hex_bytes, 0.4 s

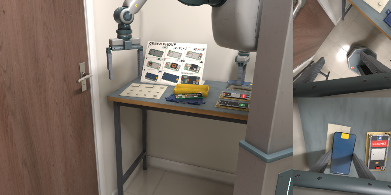R 587 475 1612, 0 100 0, -53 0 -85, 75. L -97 315 1180, 0 100 0, 91 0 42, 128. Base. Camera 534, 0 34 94, 100 0 0

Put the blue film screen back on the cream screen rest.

84B775912800800800704800800800800800800000800800800
